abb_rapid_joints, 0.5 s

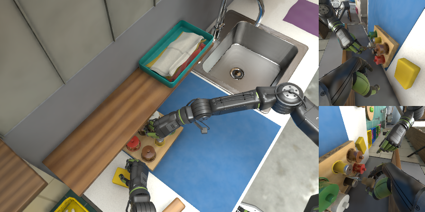R joints 88 23 -94 70 86 -24 -61, 695 -12 145, 79 3 -62, -4 100 0, 22, tips 16 29 124, 24 67 125, 4 65 125, -10 43 56, -22 41 51. L joints 96 46 -109 89 75 -15 -44, 659 177 135, 79 10 -61, -13 99 0, 29, tips 15 -16 124, 15 -78 126, 6 -44 74, -10 -40 66, -22 -39 60. Torso joints 478. Base. Camera 427 283 1038, 29 -38 -88, -79 -61 0
T_ROB_R: MoveAbsJ [87.7,23.0,-94.3,70.5,86.3,-23.9,-61.0], vmax, fine, tool0;
T_ROB_R: g_MoveTo 22.2;
T_ROB_R: Set_thumb [16.1,28.6,124.3];
T_ROB_R: Set_index [24.1,66.8,125.3];
T_ROB_R: Set_middle [4.3,64.7,124.7];
T_ROB_R: Set_ring [-10.1,42.9,56.0];
T_ROB_R: Set_little [-21.7,41.5,51.2];
T_ROB_L: MoveAbsJ [96.3,46.1,-109.3,89.3,75.2,-15.5,-43.8], vmax, fine, tool0;
T_ROB_L: g_MoveTo 29.3;
T_ROB_L: Set_thumb [15.0,-16.4,124.1];
T_ROB_L: Set_index [15.4,-77.5,125.6];
T_ROB_L: Set_middle [6.0,-43.7,74.4];
T_ROB_L: Set_ring [-9.7,-40.1,66.1];
T_ROB_L: Set_little [-21.5,-38.8,60.0];
Set_torso [477.9];
Set_base [0.0,0.0,0.0];

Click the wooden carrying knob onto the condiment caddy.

T_ROB_R: MoveAbsJ [87.0,22.9,-94.5,70.4,85.7,-23.3,-60.8], vmax, fine, tool0;
T_ROB_R: g_MoveTo 7.1;
T_ROB_R: Set_thumb [19.1,67.6,105.3];
T_ROB_R: Set_index [21.1,43.8,116.3];
T_ROB_R: Set_middle [4.9,47.1,116.8];
T_ROB_R: Set_ring [-10.2,42.8,56.0];
T_ROB_R: Set_little [-21.2,41.0,51.4];
T_ROB_L: g_MoveTo 29.4;
T_ROB_L: Set_thumb [15.1,-16.5,124.1];
T_ROB_L: Set_index [15.4,-77.7,125.6];
T_ROB_L: Set_middle [6.0,-43.7,74.5];
T_ROB_L: Set_ring [-9.8,-40.4,65.7];
T_ROB_L: Set_little [-21.3,-38.8,60.1];
Set_base [0.1,-0.2,0.0];
